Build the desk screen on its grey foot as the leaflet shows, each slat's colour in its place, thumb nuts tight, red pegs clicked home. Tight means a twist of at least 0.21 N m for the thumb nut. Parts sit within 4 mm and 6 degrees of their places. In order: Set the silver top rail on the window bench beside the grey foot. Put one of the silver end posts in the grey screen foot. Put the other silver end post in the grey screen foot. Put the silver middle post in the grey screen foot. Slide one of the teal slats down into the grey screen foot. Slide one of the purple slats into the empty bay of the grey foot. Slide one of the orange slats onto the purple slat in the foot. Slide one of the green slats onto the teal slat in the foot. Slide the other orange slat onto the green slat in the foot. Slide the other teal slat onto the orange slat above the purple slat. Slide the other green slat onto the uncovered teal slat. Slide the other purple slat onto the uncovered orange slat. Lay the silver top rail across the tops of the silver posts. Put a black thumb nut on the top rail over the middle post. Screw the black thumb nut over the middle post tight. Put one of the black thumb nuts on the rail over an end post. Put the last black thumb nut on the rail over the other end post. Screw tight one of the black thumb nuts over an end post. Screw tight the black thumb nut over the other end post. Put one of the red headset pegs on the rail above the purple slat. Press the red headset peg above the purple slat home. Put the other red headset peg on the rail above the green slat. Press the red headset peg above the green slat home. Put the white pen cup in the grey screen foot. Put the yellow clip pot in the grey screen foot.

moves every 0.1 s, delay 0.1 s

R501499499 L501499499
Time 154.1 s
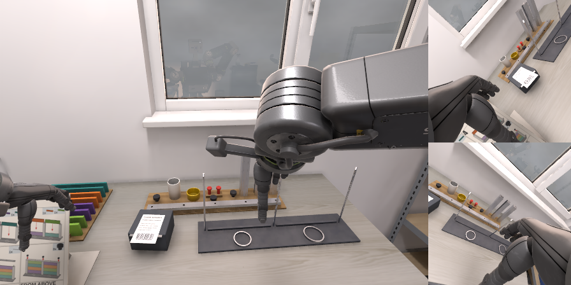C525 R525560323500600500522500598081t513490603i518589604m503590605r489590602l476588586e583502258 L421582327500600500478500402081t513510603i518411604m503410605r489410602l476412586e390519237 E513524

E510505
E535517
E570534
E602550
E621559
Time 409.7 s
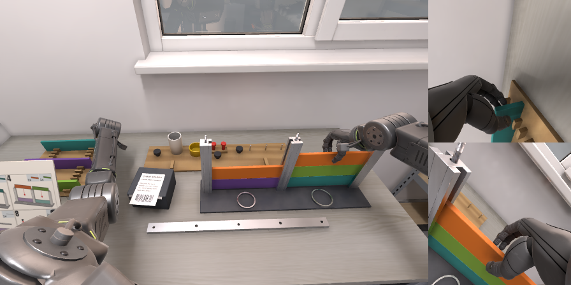C542 R592611359504600505493495600029t513518605i520560606m505560606r492534553l482533547e602554260 L388640407431572497504500400017t512476604i520446605m505446605r492466556l482467550e437605313 E532541

Rl500500501
L499499499i500504500m500505500
Rl500499501 Lt500495500i500504500m500505500
L500499498t500501500i500504500m500505500
Li500504500
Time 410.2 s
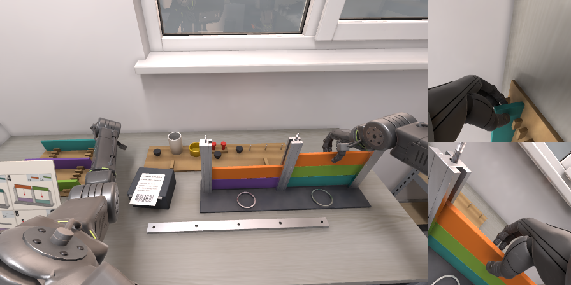C542 R592611359504600505493495600028t513519605i520560606m505560606r492534555l482533549e602554260 L388641407431572497504500400008t512471605i520451605m505451606r492466556l482467550e437605313 E532541

Li500505500m500500499
Li500505500
Lt501497499i499501500m500502499
Lt502481493i497507496m499510496r500500499l500500499
Lt505466483i496514492m498517491r500500497l500500498
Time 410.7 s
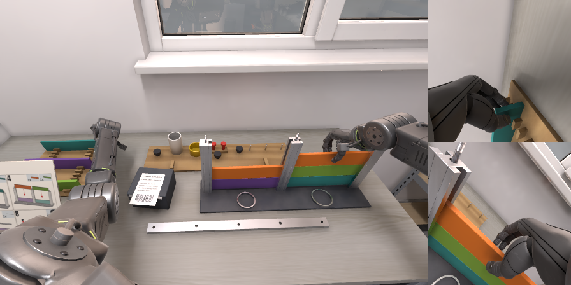C542 R592611359504600505493495600028t513519605i520560606m505560606r492534555l482533550e602554260 L388641407431572497504500400008t512474605i521455606m506453605r492466556l482467550e437605313 E532541

Lt506459475i495520488m498520487
Lt506461476i495519490l500500498
Lr500500498l501500498
R501498498 Lr500500498
R501491499501501501500 L501493499500500501500i495519489r500500498l500500498
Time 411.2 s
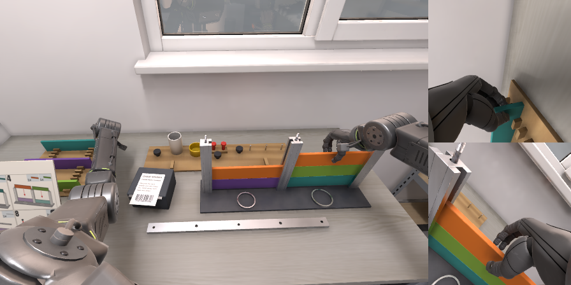C542 R592611359504600505493495600028t513519605i520560606m505560606r492534555l482533550e602554260 L388641407431572497504500400003t512470604i520455605m505455605r492466553l482467547e437605313 E532541

R501482499 L502488499500500502500
R500477499 L503483499500500503500r500500498l500500498
R501477498 L505481498500500504500
R501484498 L511479498500500505500
R501491498 L517478499500500506500m498520487r500499498l500499499
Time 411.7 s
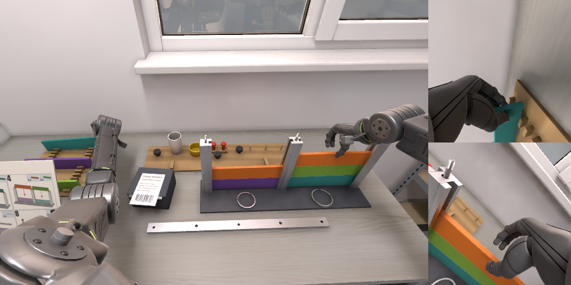C542 R592605359503600506494494600028t513519605i520560606m505560606r492534555l482533550e603552260 L389636407429570497504500400003t512470604i520456605m505455605r492467550l482467545e437605313 E532541

L522478499500500507500
L523478500500500508500
L521480499499500507500
L518483499499499506500r499499499l500499499
L512489499
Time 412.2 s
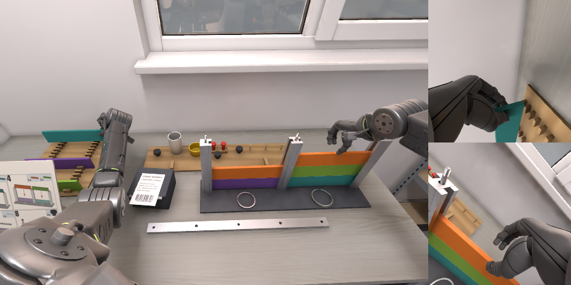C542 R592603359503600506494494600028t513519605i520560606m505560606r492534555l482533550e603551260 L396628408422563497504500400003t512470604i520456605m506455605r492466548l482466544e441608312 E532541

hold
hold
hold
R493493496501499499500 L508495496501502501500
R486486495501497498500 L518492493501505502500
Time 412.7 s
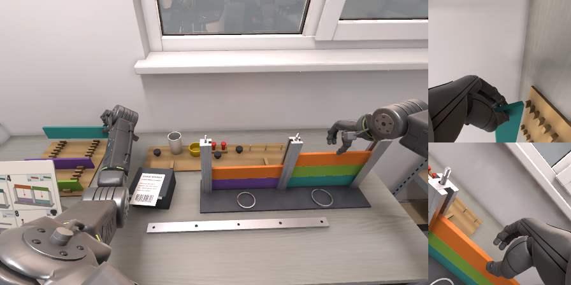C542 R592603359503600506494494600028t513519605i520560606m505560606r492534555l482533550e603551260 L399625408421561496504500400003t512470604i520456605m506455605r491465547l482465543e442608313 E532541

R475475492501495497500 L532486486501510503500t507462477i495518490m498521486r500499499
R466466490501494496500e496474500 L542482480500515503500
R458458488501493495500 L549478471500523504500
R453454486502492494500 L552476463500529504500
R450452485501491494500 L549476458501534504500
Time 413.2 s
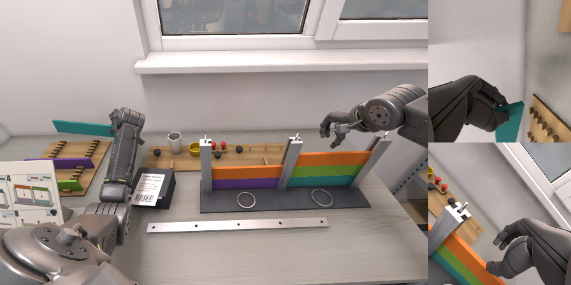C542 R582593357507599508487493599028t513519605i520560606m505560606r492534555l482533550e602543258 L412620403419558510489501401003t512470604i521456605m505455605r491464547l482465543e443615304 E532541

R450451485501490494500 L544476456501536504500
R450451486501490494500e483468502 L539478456501537504500
R450452486502491494500 L535479456501537503500e463502455
R450452486502491494500 L532479457501538503500e460495458
R450452486502491494500 L530479457502538502500
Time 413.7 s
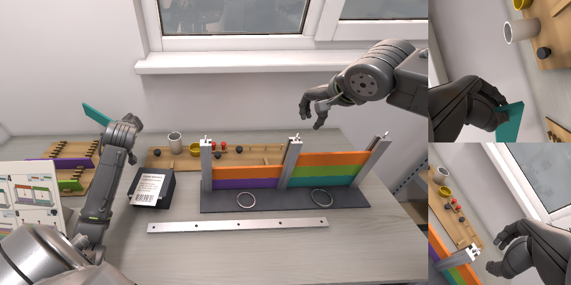C542 R561573352515598511474493596028t513519605i520560606m505560606r492534555l482533550e597529259 L430611387431554549442500419003t512470604i521456605m505455605r491464547l482465543e431622285 E532541

R451451486501491494500 L529479458502538502500
R451452486501491493500 L528479459502537501500
R451451486501491493500 L527479460502537501500m498521485
R450452486502491494500e466475502 L527479460502538501500e465474474
R451452486502491494500e464475501 L527478461503538501500
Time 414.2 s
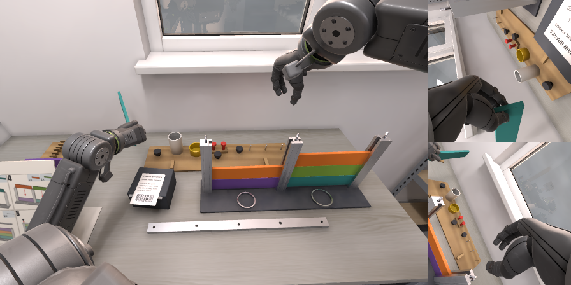C542 R541553347523596516461494592028t513519605i520560606m505560606r492534555l482533550e586517260 L444602371465551579408499460003t512470604i521456605m505455605r491464547l482465543e414615269 E532541

R454456487502491494500 L528477462503538500500
R465475491501492495500 L529477463503538500500
R479497497501494497500 L530477464503538499500
R494514501 L532476465504538499500
R502518503 L535474467504538498500
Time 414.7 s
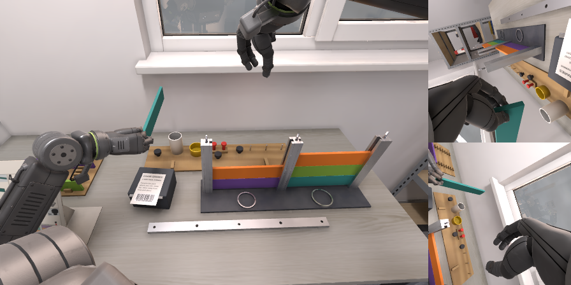C542 R524539344529594521450496586028t513519605i520560606m505560606r492534555l482533550e575510261 L457594355511547587401499513003t512470604i521456605m505455605r491464547l482465543e404606263 E532541

R504513502 L539472467504538498500
L542471468504537497500e490481531
R501502499 L547469471504536497500e489475539
L553467474504535496500e492472548
L558465479504531495500m498522484e499471557
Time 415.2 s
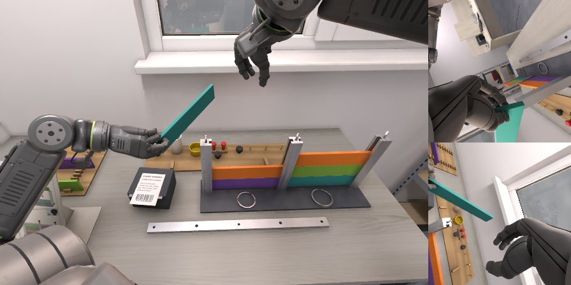C542 R524544345529593521449496586028t513519605i520560606m505560606r492534555l482533550e576512262 L474583342555542572421499561003t512471604i521456605m505455605r491464547l482465543e400600272 E532541

L561465485504526494500e505471560
L558468491504519494500
L552472495504513495500
L540479498503507496500
L528485500502504497500
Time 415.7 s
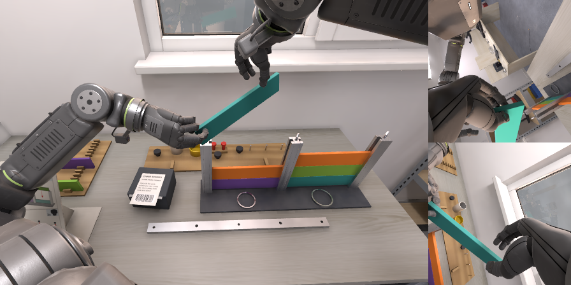C542 R524544345529593521449496586028t513519605i520560606m505560606r492534555l482533550e576512262 L499570335580535550447500585003t512471604i521456605m505455605r491464547l482465543e401587295 E532541

L515491500
hold
L502497499
hold
hold
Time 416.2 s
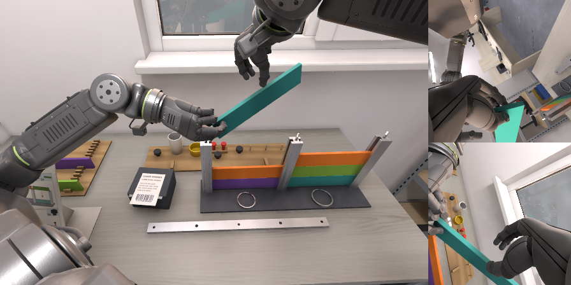C542 R524544345529593521449496586028t513519605i520560606m505560606r492534555l482533550e576512262 L507566335582532547450500587003t512471604i521456605m505455605r491464547l482465543e402580302 E532541

hold
R503507499501500500500 L500499499501500499500
R505514500502501501500
R507521501503501501500
R507522502
R507521502e506506502
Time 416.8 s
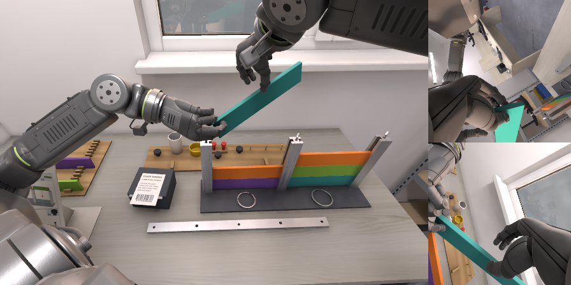C542 R525548345528593523449494586028t513519605i520560606m505560606r492534555l482533550e578513262 L507566335582531547450499587003t512471604i521456605m505455605r491464547l482465543e403580302 E532541

R506517502
R504511501
Lt508463478m498523483
hold
hold
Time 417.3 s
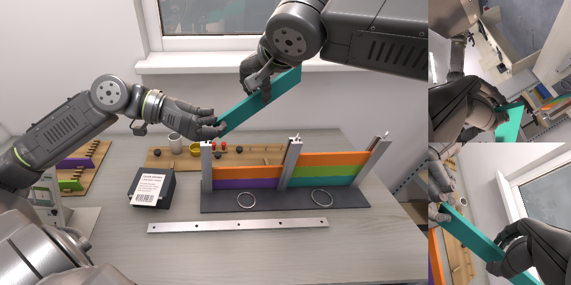C542 R528555347528593524450493586028t513519605i520560606m505560606r492534555l482533550e580516262 L506566335582531547450499587003t512471604i521456605m505455605r491464547l482465543e402580302 E532541

R500499498
hold
Rt500506500i500494500m500494500
R500500498
Ri500493500m500494500
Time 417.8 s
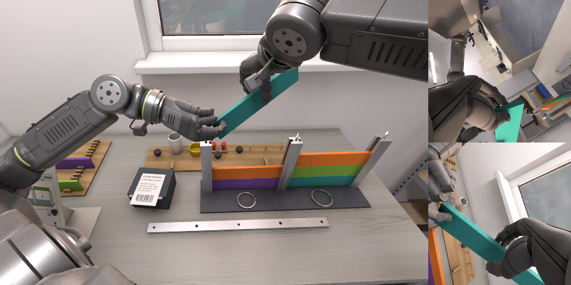C542 R527555347528593524450493586026t513520605i520559606m505559606r492534555l482533550e580516262 L506566335582531547450499587003t514471604i521456605m505456605r491464547l482465543e402580302 E532541

Rt500505500i500493500m500493500
R501500499t500505500i500493500m500493500
Ri500493499m500493499
Rt499505500i500499499m500493499 Lt505462477m498521484
Rt499505500m500493499
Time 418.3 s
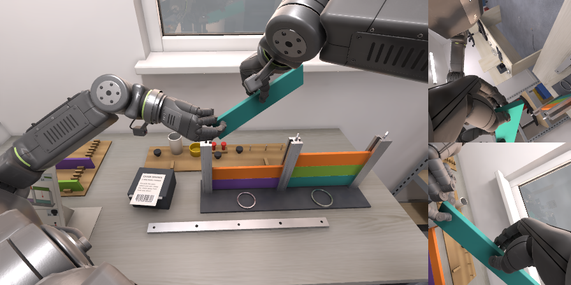C542 R528555347528593524450493586008t513528605i520549606m505549606r492534555l482533550e580516262 L507566335582531547450499587003t513471604i521456604m505456605r491464547l482465543e402580302 E532541

Rt500505498i499496499m500497498
Rt501512495i499492498m499495496r500500498l501500498
Rt502518492i498489497m499492494
Ri498491497r500500497
Ri498491497m499491496l501500498
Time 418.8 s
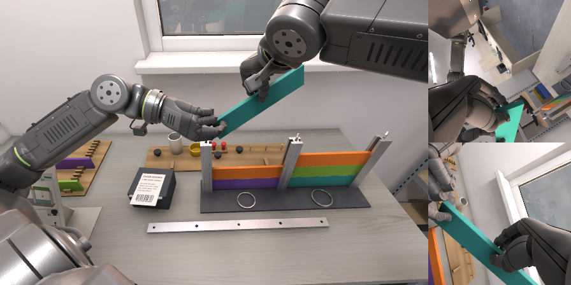C542 R528555347528593524450493586004t513530604i520547605m505547605r492534554l482533548e580516262 L507566335582531547450499587003t513471604i521456604m505456605r491464547l482465543e402580302 E532541

Rr500500498
Rr500500498l500500498
Rr500500498l500500498
Lt504469485i496514493m498517488
Ri498490496r500500498l500500498 L501499498t501489497i498505498m499506497
Lt500501500i501500500m500499500
L502499499t500501500i503499500
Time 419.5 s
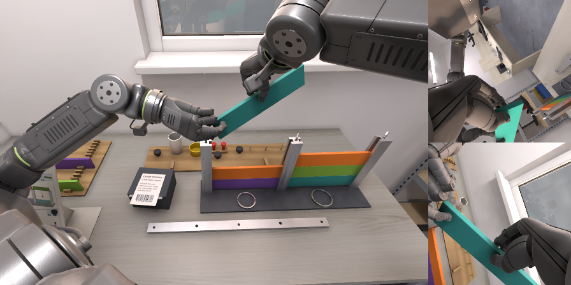C542 R528555347528593524450493586004t513530604i521547606m504547605r492534550l482533545e580516262 L507566335582531547450499587004t512472604i517456604m505456605r491464547l482465543e402580302 E532541

Rr500501498l500501499 Lt500501499i501498500m500498500
L501500499t500501500i501497500m500498500
L499499498t500504500i501494500m500492500r500501501l500501501
L493497494i500493500m500492500
Rm500492496r499501499l500501499 L486494490t500501500m500494500r500500504l500502504
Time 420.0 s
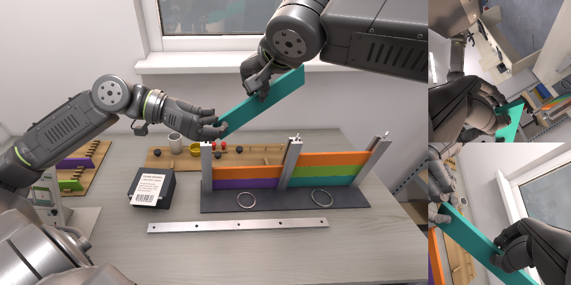C542 R528555347528593524450493586004t513530604i521547605m504546605r492534548l482534543e580516262 L507566335582531547450499587011t513475604i521452605m505452605r492464547l482465543e402580302 E532541

L480491486499500500500t500499500i499497501r500501504l500501503
R500499498500500501500 L475491486499499500500r500501507l501501505
R501502500501503503500 L472497498498493502500r500501505e495517480
R503505503502506506500 L469505513497485503500l501500503
R505510507503512511500 L465513529496476505500
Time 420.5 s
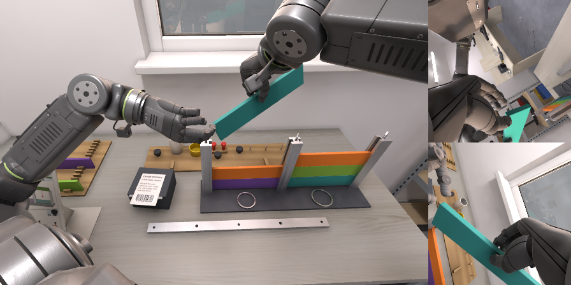C542 R528555347527593523450493586004t513530604i521546605m505546605r491535547l482535543e580516263 L499563332581532549449500586017t513476605i520446606m505446605r492466554l482467548e402588296 E532541

R506514510504516515500 L460518538495470506500r500500501l500500501
R507518512505519518500 L457521542495467506500
R508522513505520519500 L455522542495465505500e493508474
R507531512505519517500t503517493i497490495m500493496r500501500e504515507 L454523540495464504500e494507474
R506540510505516514500e503519509 L454523537495463503500e494506475
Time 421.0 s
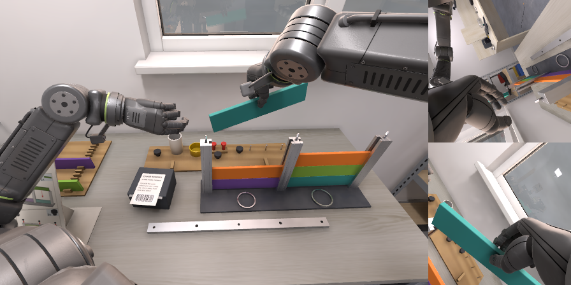C542 R529561352513596524473480594004t513530604i521546605m505546605r491535547l482535543e582520264 L481571348554541573419501559017t513476605i520446606m505446605r492466555l482467550e400593286 E532541

R504544506504511510500e502520509 L454522533496463502500e497507476
R502542502 L453522530497463501500
R501533500501503503500 L453522526498463501500
R500524498 L453523522499463500500
R500513498 L454523518500463500500
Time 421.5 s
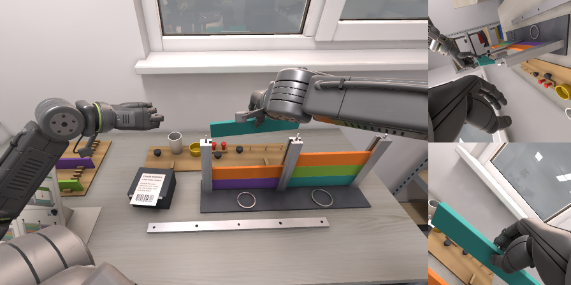C542 R531578355503596527491473596004t513530604i521546605m505546605r491536547l482535543e584527267 L461581363510547588401501511017t513476605i520446606m505446605r492466555l482467550e399596276 E532541

L454523514500463500500
L454523509501463501500
L453524505502463501500
L454525501503463501500
R501499499 L454525497503463502500
